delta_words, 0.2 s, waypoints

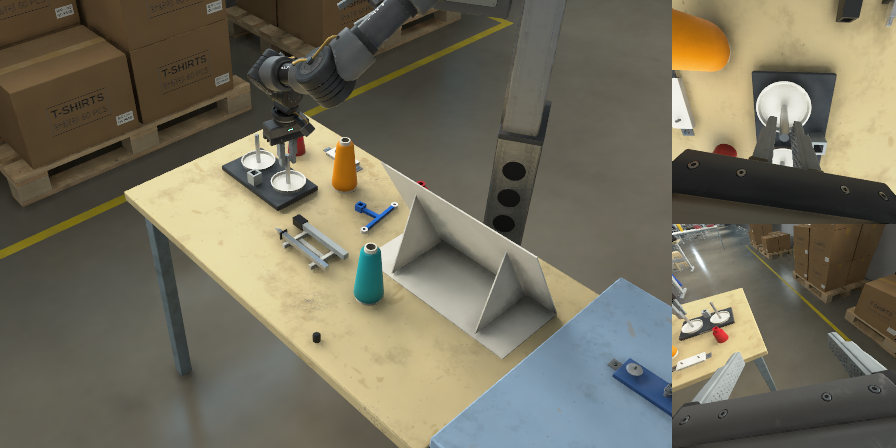R 49 959 2150, -84 42 -34, -42 -10 90, 110. L -120 1114 1599, 0 100 0, -86 0 -51, 20. Camera 1211, 0 64 77, 100 -1 0

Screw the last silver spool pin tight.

R right 0 L down 4 ccw 28
